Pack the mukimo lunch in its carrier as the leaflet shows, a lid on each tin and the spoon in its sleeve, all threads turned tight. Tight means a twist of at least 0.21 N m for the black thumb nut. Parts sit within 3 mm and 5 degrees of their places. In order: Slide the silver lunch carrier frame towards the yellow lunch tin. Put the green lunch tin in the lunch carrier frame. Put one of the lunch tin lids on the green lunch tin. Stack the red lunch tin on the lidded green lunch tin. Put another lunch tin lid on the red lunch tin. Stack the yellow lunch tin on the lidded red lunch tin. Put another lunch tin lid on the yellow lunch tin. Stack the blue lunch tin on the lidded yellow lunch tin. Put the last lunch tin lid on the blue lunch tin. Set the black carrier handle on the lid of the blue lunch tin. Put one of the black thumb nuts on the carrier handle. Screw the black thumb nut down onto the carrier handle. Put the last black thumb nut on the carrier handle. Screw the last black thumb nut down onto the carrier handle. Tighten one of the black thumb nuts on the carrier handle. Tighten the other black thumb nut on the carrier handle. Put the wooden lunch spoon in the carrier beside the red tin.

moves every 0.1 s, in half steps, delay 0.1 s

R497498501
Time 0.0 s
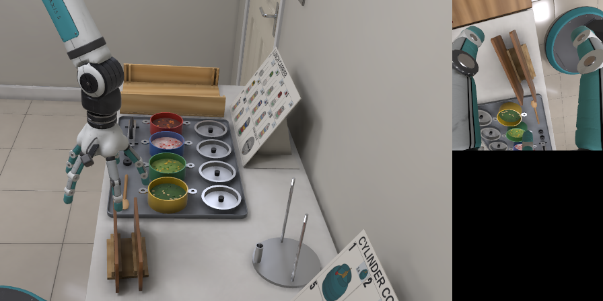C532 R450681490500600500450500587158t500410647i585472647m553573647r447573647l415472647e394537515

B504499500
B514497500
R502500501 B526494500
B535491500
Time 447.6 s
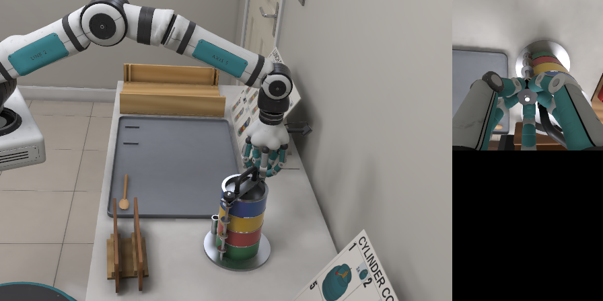C532 R542697537500600500431500428020t500482646i515494646m513512645r491516646l484493646e443607540

Rt502527481i468517472
Rt502527481l536511470
Rt502527481i468515472l535515471
Rt502527481l534515471
Rt502527481l534515470
Rt502523485i472512478m473480476r514468474l531514476
Rt501510495i487506492m489490492r507485492l514506492
R496496500500506500500t500499500i500501500m500499500r500499500l501500500
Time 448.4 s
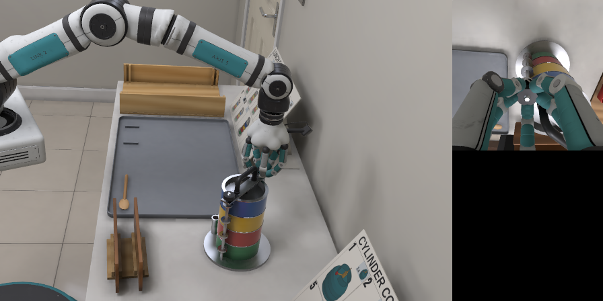C532 R542697537500600500431500428020t500482646i516496646m511514646r489515646l484491646e443607540

R496496500500504500500i501500500m500501500r499500500l500499500
Rt500500499l500500499
Rt500500499i500501499m499501499r499500499l500500499
Rt500499499i501501499m500502499r498501499l499500499
Rt500496499i505499499m501505499r497504499l495500499
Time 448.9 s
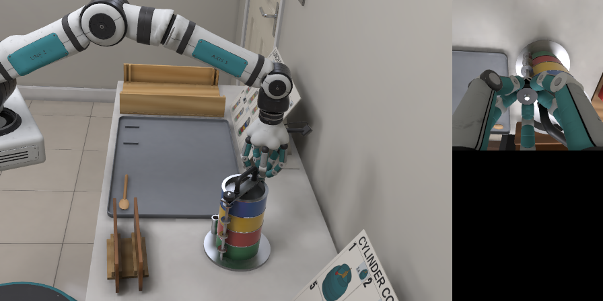C532 R542697537500600500430500429025t500479646i518494647m514515646r488517646l482489646e443607540

R497496501500498500500t500495500i507498500m502506500r497504500l493501500
R497496501500486500500i505498501m501504501r498503501l495502501
R497498501500472500500t500499501r499501501
R497500501500464500500
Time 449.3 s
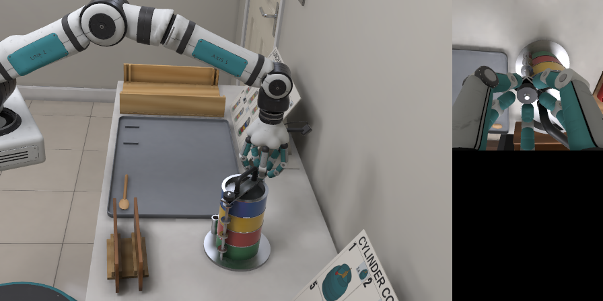C532 R542697537500600500433500426035t500475646i524493646m515520646r485520646l477490646e443607540

R497498501500462500500l500501500
R497498501501474498500
hold
hold
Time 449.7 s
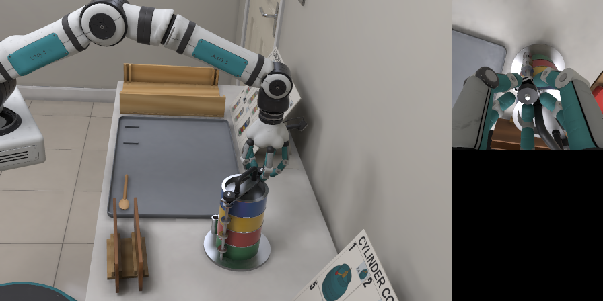C532 R542697537500600500451500413035t500475647i525493647m515521646r485521646l476491647e443607540

R498496499
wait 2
Rt500503500i497500500m499498500r502498500l503501500
Rt500505500i495501500m497496500r503496500l505502500
Rt500505500i495501500
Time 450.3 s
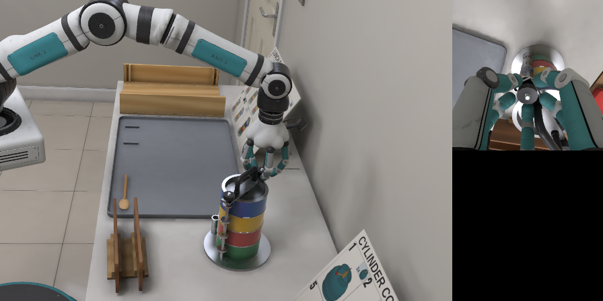C532 R542697537500600501453501412033t500476647i523492647m514520646r486520647l477492647e443607540

Rt500505500i495502500m497496500r503496500l505502500
Rt500505500i495502500m497496500r503496500l505502500
Rt500501500i497501500m497496500r503496500l501500500
Rt500504498i494502497m497495497r503495497l507502497
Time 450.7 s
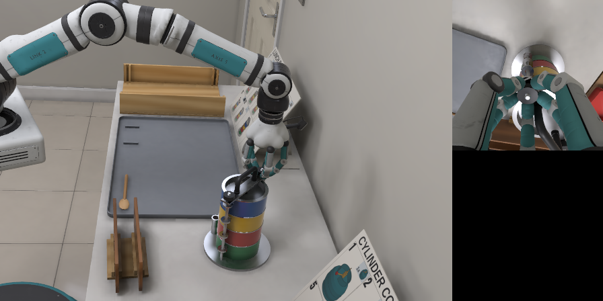C532 R542697537500600501453501412024t500481647i519494648m512516647r488517647l480494648e443607540

Rt500515491i479507486m488483487r513483487l522507486
Rt500525483i467511474m480473475r520473475l534511474
Rt500528480i463511469m478470470r522470470l538512468
Rm478471471l537510470
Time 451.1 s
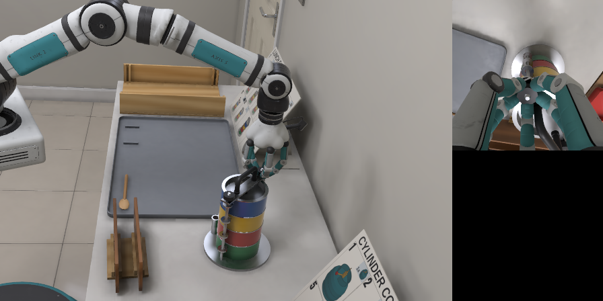C532 R542697537500600501453500412019t500483646i517496646m511514646r489514646l482495646e443607540

Rr522471471
R498496499498504499500i464509471
R498496499498520499500m478472472
R498496499500534500500
R498496499500538500500m477473472l537507471
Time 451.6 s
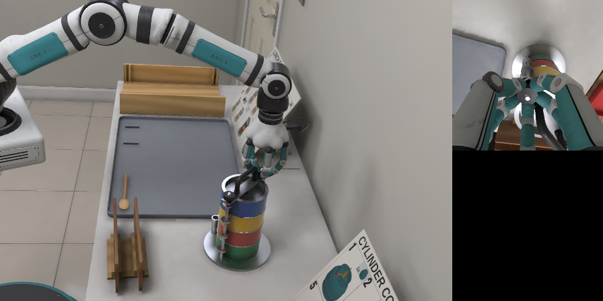C532 R541697537500600500444500417019t500483646i517495646m512513645r490515646l482497646e443607540

R498496499500532500500m475474472r520470472l537504471
R498496499500518500500
R499496497500508500500i465513470m472476471r517469472l537501471
Ri465514470m471476471r516468472l538501471
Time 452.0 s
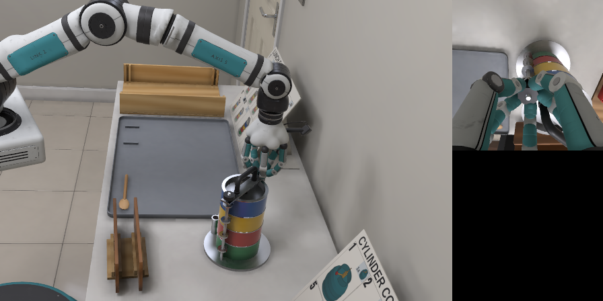C532 R541697538500600500431500428020t500483646i517492646m515511645r493516645l482498646e443607540

hold
Ri465515471m470476471r515467472l533510473
Rl531515474
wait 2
Rt501526481i466514471m470476470r515466471l531515473
hold
Rt501526482l531516473
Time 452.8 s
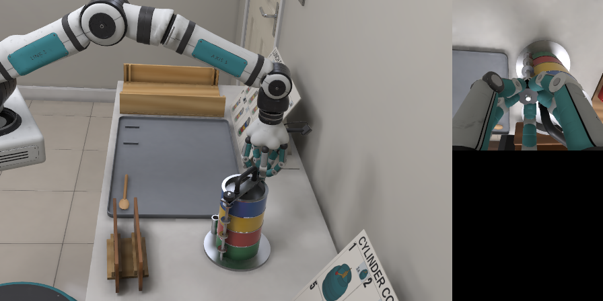C532 R542697538500600500430500428020t500483645i516493646m514512646r492516645l486491645e443607540

hold
Rt501526482m469477470r514465471l531516473
Rt501526482l531517473
Rt502526482i467515472
Rt502526482
R497496498t502526482r513464471l531517473
Rt502526482
Rt502525482l531518472
Rt502525482m468477469r513464470
Rt502525482
Rt502525483i468514473l531519473
Rt502525483r513463470l530519473
Rt502525483
Rt503525483r512463470l531519472
Rt503525483m468477469
Rt503525483l530520473
Rt503525483i469515474r512462470
Rt503525483
Rt503524483m467477469r512462469
Rt503524483l530520473
Rt503524484
Rt503524484l530521473
Rt503524484i470514475
Rt502522486i472512478m470476470r514464470l529517475
Rt501510494i486507492m487488490r508484490l514509491
R497496498500504500500t500499500i500501500m499500500r500499500l501500500
Ri501500500m500501500r499500500l499500500
Rr499500500
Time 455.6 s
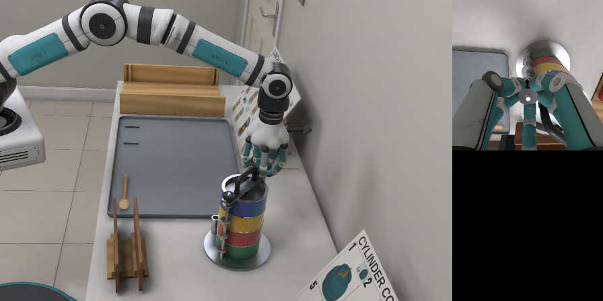C532 R542697537500600500430500429023t500481646i517493647m514514646r491518646l484491646e443607540

Rt500500499i500501499m499501499r499499499l500501499
Rt500499499i501500499m500502499r498500499l499501499
Rt500496499i505499499m501505499r496503499l495500499
R496498500500498500500t500495500i506499500m501506500r495503500l493501500
R496498500500488500500t500495501i505499501m501504501r497502501
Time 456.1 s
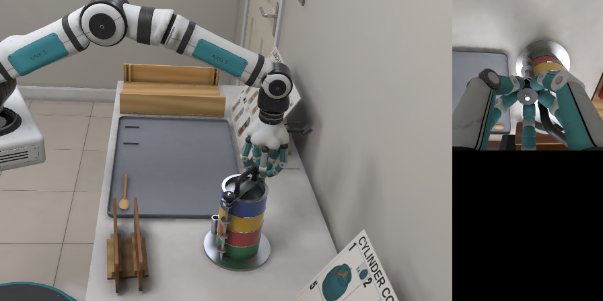C532 R542697537500600500429500429028t500479645i519493645m515516645r489519646l481491646e443607540

R497498501500472500500t500498501m500502501l497501501
R499498502500464500500
R497498501500462500500
R498496499500474500500
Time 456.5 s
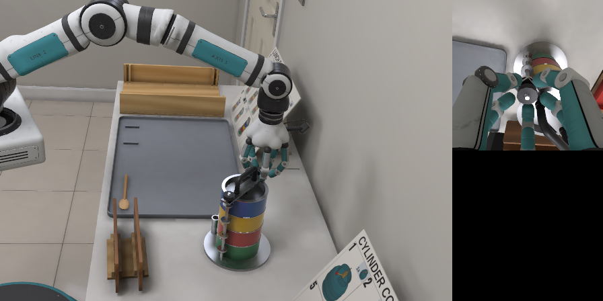C532 R542697537500600500443500418035t500475646i524492646m515520646r485521647l476492646e443607540

R498496499
R497498501501498498500
hold
hold
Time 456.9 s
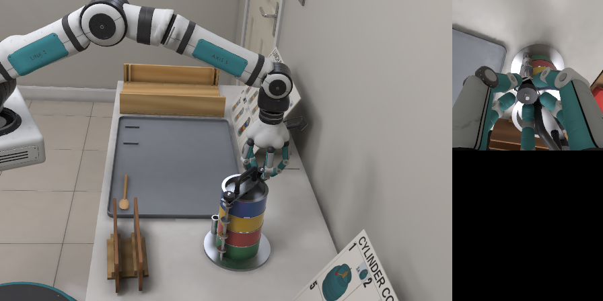C532 R542697537500600500453500412035t500475646i524492646m515520646r485521647l476492646e443607540

Rr500499500
Rt500503500i497501500m498498500r502496500l503501500
Rt500504500i496502500m497497500l504501500
Rt500504500i496502500r503496500l504502500
Rt500504500i496502500m497497500r503496500l504502500
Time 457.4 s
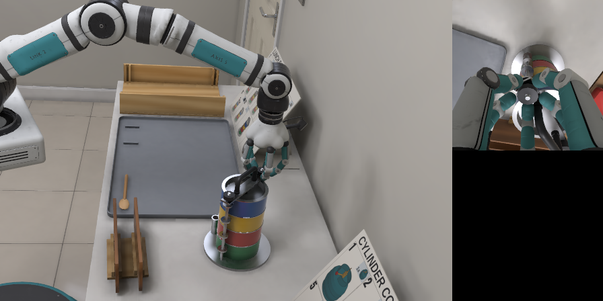C532 R542697537500600500453500412030t500477646i522493647m514519646r487519647l478493646e443607540

Rt500504500i495501500m497497500r503496500l505502500
Rt500504500i498500500m497496500r500499499l505501500
R498498499t500501499i497501498m499498499r503496498l503501498
Rt500512493i481506489m489485489r512483488l518506489
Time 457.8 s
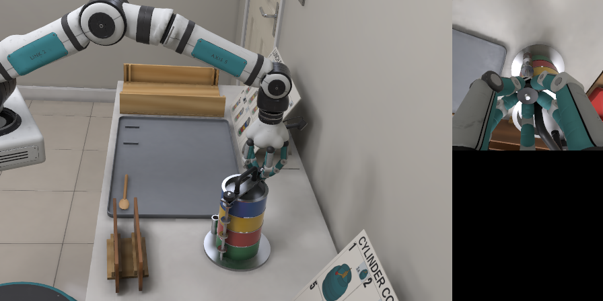C532 R542697537500600500453500412024t500481647i519494647m512516647r488516648l481494648e443607540

Rt500522486i469510477m482474478r520472477l531510477
Rt500527481i463512470m478470471r523468469l537511470
Rr523470470
R497496501i465510471m479472472
R497496501500510500500l536509471
